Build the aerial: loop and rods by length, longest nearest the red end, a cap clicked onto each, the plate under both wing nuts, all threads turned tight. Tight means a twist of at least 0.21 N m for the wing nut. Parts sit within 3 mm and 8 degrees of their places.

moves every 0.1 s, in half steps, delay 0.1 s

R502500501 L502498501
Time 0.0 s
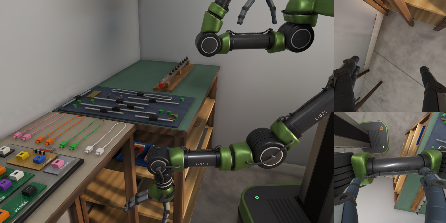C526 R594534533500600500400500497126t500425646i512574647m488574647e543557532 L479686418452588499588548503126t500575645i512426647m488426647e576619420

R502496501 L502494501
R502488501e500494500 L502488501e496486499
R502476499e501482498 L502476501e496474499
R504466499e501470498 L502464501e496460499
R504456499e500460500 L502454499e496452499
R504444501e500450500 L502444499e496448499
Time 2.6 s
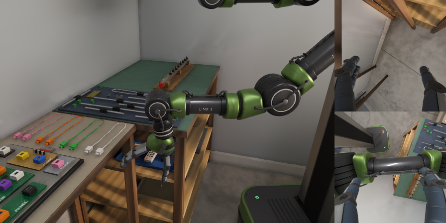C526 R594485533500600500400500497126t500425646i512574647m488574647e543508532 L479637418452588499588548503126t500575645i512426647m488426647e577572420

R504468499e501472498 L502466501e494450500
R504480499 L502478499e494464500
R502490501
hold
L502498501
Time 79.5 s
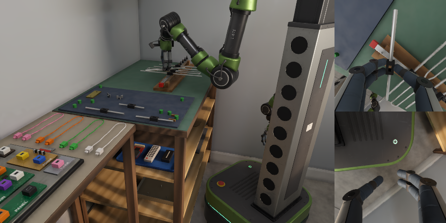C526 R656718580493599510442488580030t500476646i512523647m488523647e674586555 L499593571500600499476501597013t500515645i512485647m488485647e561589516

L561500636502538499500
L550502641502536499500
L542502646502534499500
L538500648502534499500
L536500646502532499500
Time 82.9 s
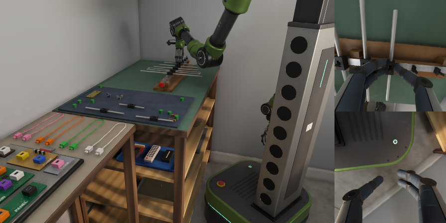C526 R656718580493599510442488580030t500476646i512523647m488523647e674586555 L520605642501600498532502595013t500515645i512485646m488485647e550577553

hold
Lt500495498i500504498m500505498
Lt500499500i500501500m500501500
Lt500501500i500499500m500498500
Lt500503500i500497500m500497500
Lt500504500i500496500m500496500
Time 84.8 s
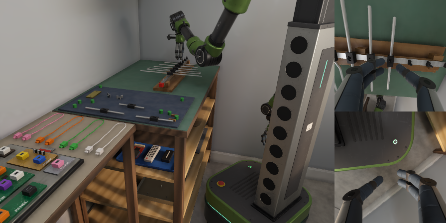C526 R656718580493599510442488580030t500476646i512523647m488523647e674586555 L520596642500600499532501595024t500521646i512480647m488480647e548575555

L501492498
hold
hold
R500498500
R500494500 L501500498
R500488500e499488502 Le503492497
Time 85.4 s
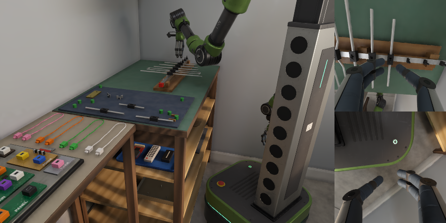C526 R656718580493599510442488580030t500476646i512523647m488523647e674586555 L520594642500600500532500595024t500521646i512480647m488480647e548575555

R501482498e499480504 Le504484493
R500476500e497474505 Le504478491
R500470500e498470501 Le505476489
R500464500e499464502 Le505472487
R501458498e499458502 Le507466487
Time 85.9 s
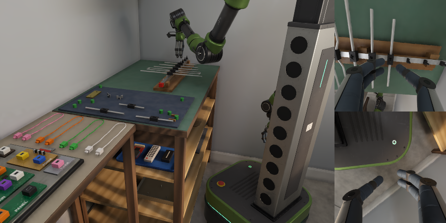C526 R656713580493599510442488580030t500476646i512523647m488523647e674581554 L520594642500600499532500595024t500521646i512480647m488480647e549572554

R501456498e499454502 L501500498e507462487
R501452498e499452502 Le507460487
R501450498e500450500 Le507458487
R500448500e500450500 Le507458487
R500448500e500450500 Le505458489
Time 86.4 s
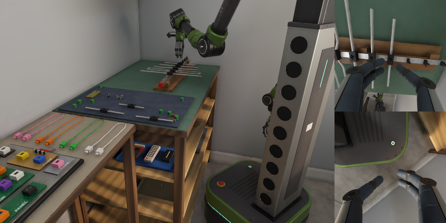C526 R656702580493599510442488580030t500476646i512523647m488523647e674571554 L520594642500600499532501595024t500521646i512480647m488480647e550563551

R500450500e500450500 Le505456489
R501450498e500450500 Le504456491
R501452498e497452503 Le504456491
R500456500e497454503 Le504458493
R500460500e497460503 Le503462495
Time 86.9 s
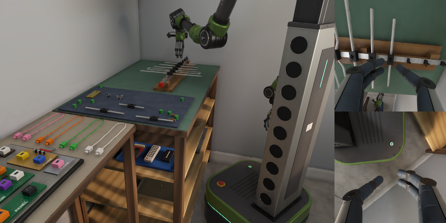C526 R656691580493599510442488580030t500476646i512523647m488523647e674560554 L520594642500600499532501595024t500521646i512480647m488480647e551553549

R500466500e499466502 Le503468497
R501470498e500472500 Le503474497
R501476498e500478500 L501496498e501478498
R501484498e500484500 Le501484498
R501490498e500490500
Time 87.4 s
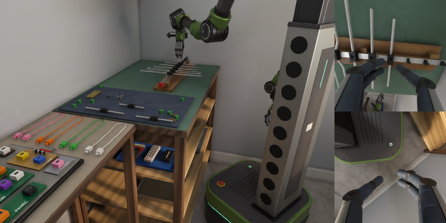C526 R656684580493599510442488580030t500476646i512523647m488523647e674552555 L520594642500600499532500595024t500521646i512480647m488480647e552546548

hold
hold
hold
B499501500
B494507498
B487516496
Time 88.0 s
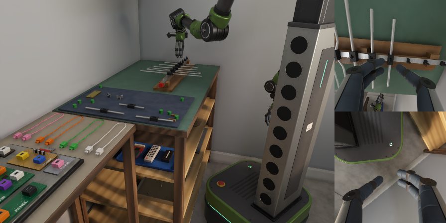C526 R656684580493599510442488580030t500476646i512523647m488523647e674551555 L520594642500600499532500595024t500521646i512480647m488480647e552545548

L500496494 B484520494
B488515496
hold
hold
hold
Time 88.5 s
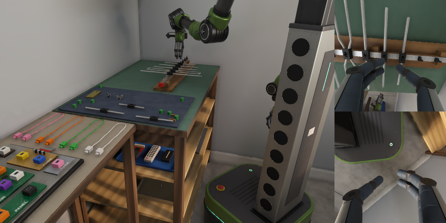C526 R654683570493599511443487581030t500476646i512523647m488523647e672551545 L519593632501600500533499594024t500521646i512480647m488480647e550545540

hold
hold
hold
hold
hold
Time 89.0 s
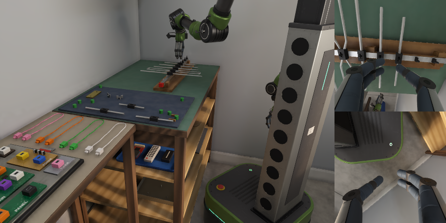C526 R654684572493599510443488581030t500476646i512523647m488523647e672551546 L520594635500600499533500594024t500521646i512480647m488480647e550545540

hold
hold
hold
hold
L495496486
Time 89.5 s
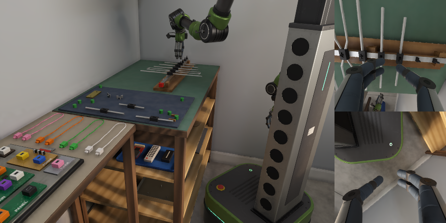C526 R654684571493599510443488581030t500476646i512523647m488523647e672551546 L519594635500600499533500594024t500521646i512480647m488480647e550545540

L488496474
L475498454
L461498434
L445498409
L434498390
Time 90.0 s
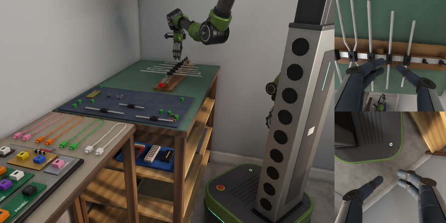C526 R654684571493599510443488581030t500476646i512523647m488523647e672551546 L515594628500600500533500594024t500521646i512480647m488480647e550547536

L425500375
L422500370
L423500368
L423500368
L423498368
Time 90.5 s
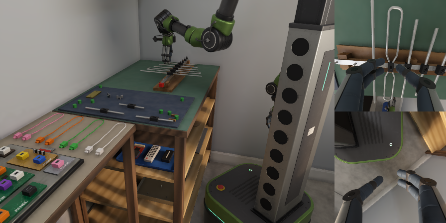C526 R654684571493599510443488581030t500476646i512523647m488523647e672551546 L499594601501600500533500594024t500521646i512480647m488480647e550551521

L421498368
L421498368498502501500
L423500368
L423500368
L423498368
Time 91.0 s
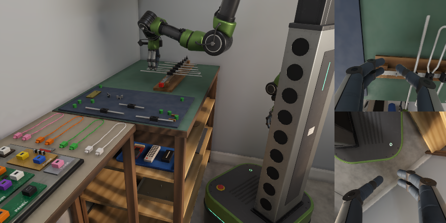C526 R654684571493599510443488581030t500476646i512523647m488523647e672551546 L481594571500600500534500594024t500521646i512480647m488480647e549552513

L421498368
L421500368
L421498370499502502500
L422498370
L422498370498500506500
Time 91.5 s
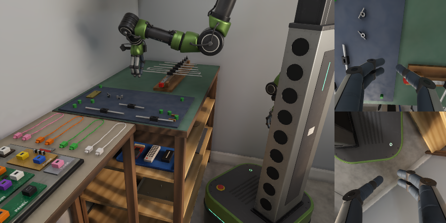C526 R654683571493599510443488581030t500476646i512523647m488523647e672551546 L463594541500600500534500594024t500521646i512480647m488480647e541551508

L423498368498500506500
L425498369498500506500
L425498369
L425500369497500503500
L426506373
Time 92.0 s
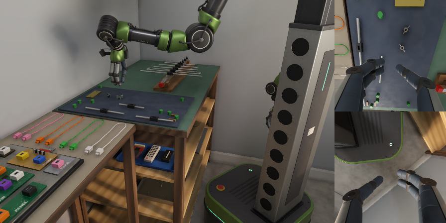C526 R654683571493599510443488581030t500476646i512523647m488523647e672551546 L446594511497600501534500594024t500521646i512480647m488480647e527545500

L439528395498500499500
L456552424499500498500
L478560457499500496500
L492552481499500496500
L499536496
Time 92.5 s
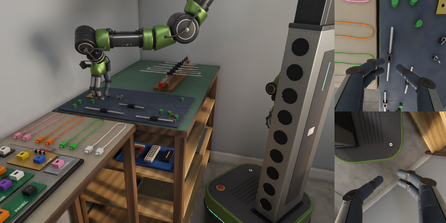C526 R654683571493599510443488581030t500476646i512523647m488523647e672551546 L433602490499600500534500594024t500521646i512480647m488480647e511535491

L502522501
hold
L502502501
hold
hold
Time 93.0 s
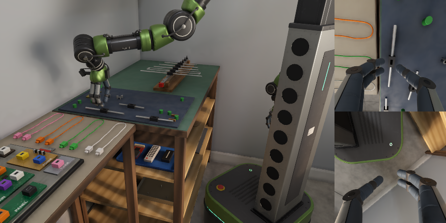C526 R654683571493599510443488581030t500476646i512523647m488523647e672551546 L432607489500600500534500594024t500521646i512480647m488480647e509533490

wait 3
L504496501
hold
hold
L504498501
hold
hold
L503506503
L505516503502500499500
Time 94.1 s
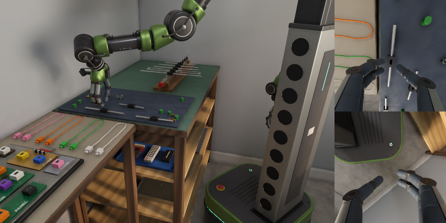C526 R654683571493599510443488581030t500476646i512523647m488523647e672551546 L433607489500600500534500594024t500521646i512480647m488480647e509534491

L505526503
L504530501
L502528501
L502524499
L502516499
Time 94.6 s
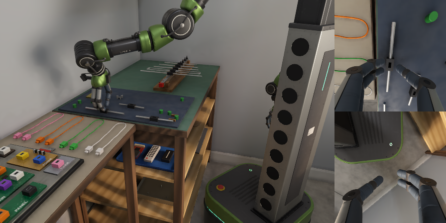C526 R654683571493599510443488581030t500476646i512523647m488523647e672551546 L433613490501600501534499594024t500521646i512480647m488480647e508532490

L502510499
hold
L502500501
hold
Lt500495500i500505500m500506500
hold
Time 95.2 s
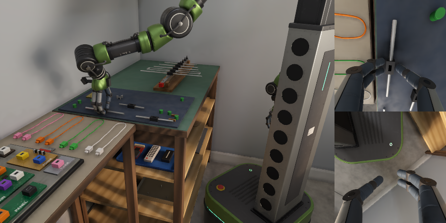C526 R654683571493599510443488581030t500476646i512523647m488523647e672551546 L433616490501600501534499594024t500521646i512480647m488480647e506531490

Lt500495500i500505500m500506500
Li500506500m500507499
Lt500498499i500502499m500503499
Lt500493497i500504498m500505498
Lt500489496i500507497m500507497
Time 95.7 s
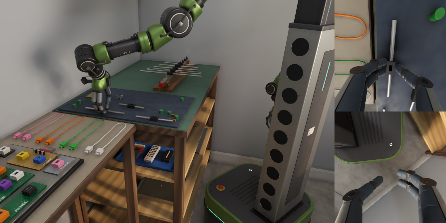C526 R654683571493599510443488581030t500476646i512523647m488523647e672551546 L433616490500600501534499594015t500517646i512485647m488486647e506531490

Lt500488495i500508497m500509496
Lt500489496
Li500509497
hold
hold
L502490501
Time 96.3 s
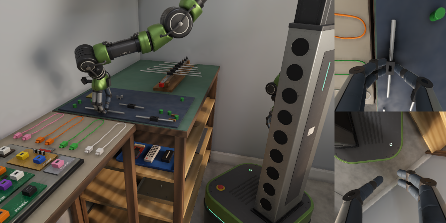C526 R654683571493599510443488581030t500476646i512523647m488523647e672551546 L433616490501600501534499594013t500515645i512485647m488485647e506531490

L502478501499502502500
L504456501
L505438503499500504500
L514414516498500506500
L524402535
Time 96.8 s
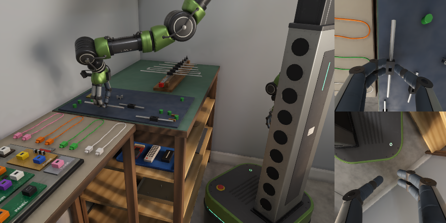C526 R654683571493599510443488581030t500476646i512523647m488523647e672551546 L433608490499600500535500594013t500515645i512485647m488485647e510534491

L544416569499500504500
L560444601
L573474623
L576488629502498499500
L578498630503498497500
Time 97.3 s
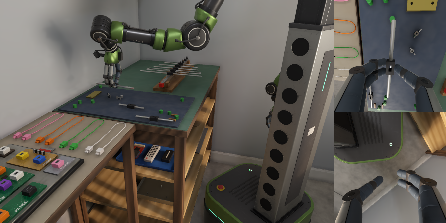C526 R654683571493599510443488581030t500476646i512523647m488523647e672551546 L444594510496600499535502594013t500515645i512485647m488485647e524544499

L576500629503498495500
L576500629502500494500
L576498628502500494500
L578500628
L578500630
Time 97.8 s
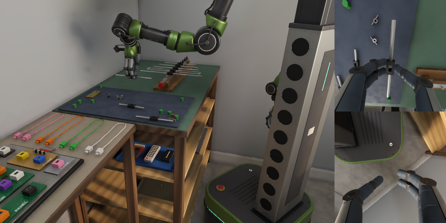C526 R654683571493599510443488581030t500476646i512523647m488523647e672551546 L461594539500600500534500594013t500515645i512485647m488485647e538550507

L576500629
L576498628
L576498628
L576500628502498501500
L576500629
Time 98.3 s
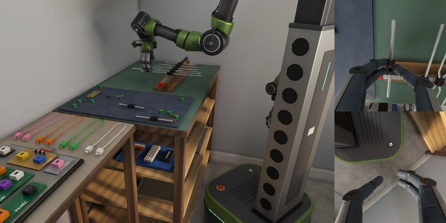C526 R654683571493599510443488581030t500476646i512523647m488523647e672551546 L478594569500600500534500594013t500515645i512485647m488485647e547552513

L576500628
L574498627
L574498627
L576498629
L576498629
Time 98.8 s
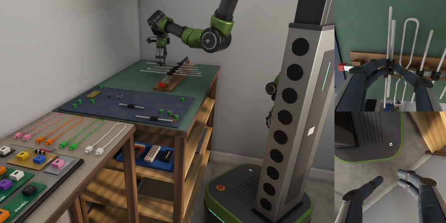C526 R654684571493599510443488581030t500476646i512523647m488523647e672551546 L494594598500600500533500594013t500515645i512485647m488485647e549551520

L576498628502498499500
L576498628
L576500628
L574498627
L575498625
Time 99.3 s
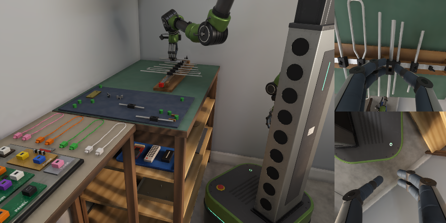C526 R654684571493599510443488581030t500476646i512523647m488523647e672551546 L511595628501600500532500595013t500515645i512485647m488485647e548547535

L571498622
L565500608
L551504588
L533512554
L516520527
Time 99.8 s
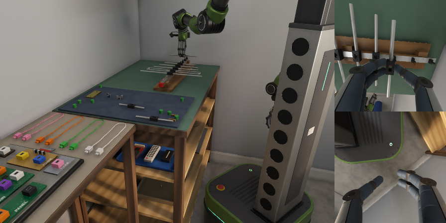C526 R654684571493599510443488581030t500476646i512523647m488523647e672551546 L525595653500600500532500595013t500515645i512485647m488485647e548537554

L505522505
L501516498
L501508498
hold
hold
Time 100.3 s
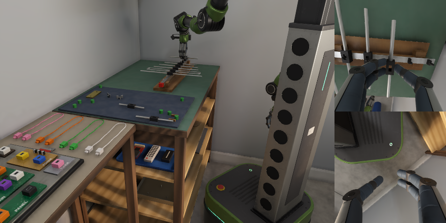C526 R654684571493599510443488581030t500476646i512523647m488523647e672551545 L527599655500600501532499595013t500515645i512485647m488485647e549535557

hold
hold
hold
L499498498
L497498495
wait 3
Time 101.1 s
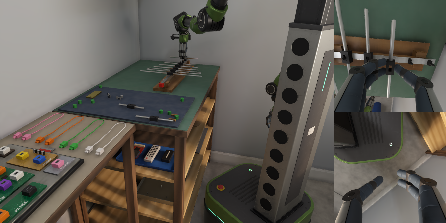C526 R654684571493599510443488581030t500476646i512523647m488523647e672551545 L526599655500600501532499595013t500515645i512485647m488485647e549535556

L499500498498500501500
L495502497
L492504498495502503500
L492506498
L496510499
L499514498
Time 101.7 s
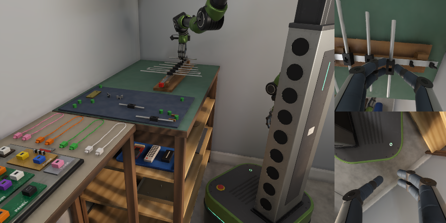C526 R654684571493599510443488581030t500476646i512523647m488523647e672551545 L525600655499600498533502594013t500515645i512485647m488485647e548534558

L499518498
L499518498
L501518498
L501514496
L501510498
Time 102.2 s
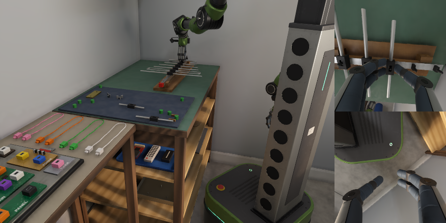C526 R654684571493599510443488581030t500476646i512523647m488523647e672551545 L525605655499600498533502594013t500515645i512485647m488486647e548533559

L501508498
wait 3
Lt500495498i500505498m500505498
Lt500499500i500501500m500501500
Lt500501500i500498500m500499500
Lt500503500i500497500m500497500
Lt500504500i500496500m500496500
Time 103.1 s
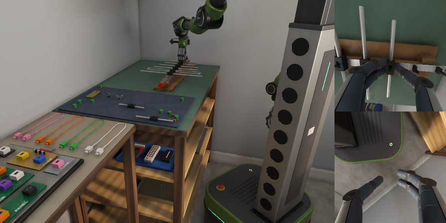C526 R654684571493599510443488581030t500476646i512523647m488523647e672551545 L525606655499600498533502594016t500517645i512483647m488484647e548533559

hold
hold
L501498498t500502500
Lt500502500
hold
L501490498
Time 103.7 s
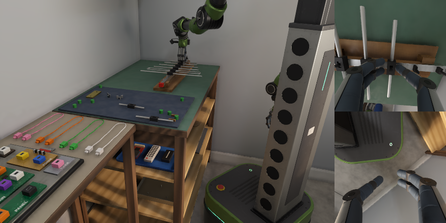C526 R654684571493599510443488581030t500476646i512523647m488523647e672551545 L525606655499600498533502594023t500521645i512480647m488481647e548533559

L501480498
L501466498t500499500m500499500
L501452496
L501446496502500499500
L499450498t500500501
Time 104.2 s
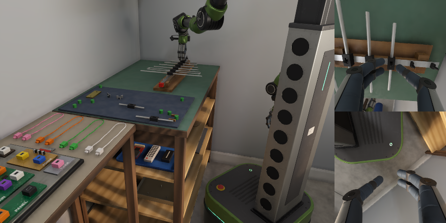C526 R654684571493599510443488581030t500476646i512523647m488523647e672551545 L525599655499600498533502594023t500520645i512480647m488480647e548534558

L499462498502500499500
Lt500501500
hold
hold
hold
B499501501
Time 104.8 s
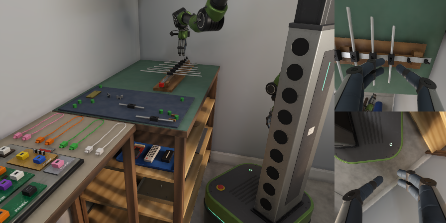C526 R654684571493599510443488581030t500476646i512523647m488523647e672551545 L525594655500600500533500594024t500521645i512480647m488480647e548535557

B493505508
B482513520
B469522534
B460528545
B455531550
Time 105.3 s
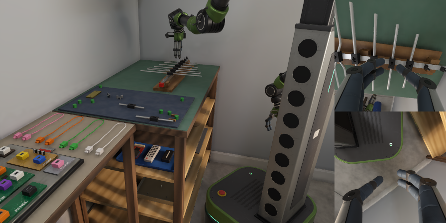C526 R650684563492599509437488577030t500476646i512523647m488523647e671551539 L515594637500600499526501597024t500521645i512480647m488480647e546535543

B454532550
B459529545
B468522536
B480513523
B492505510
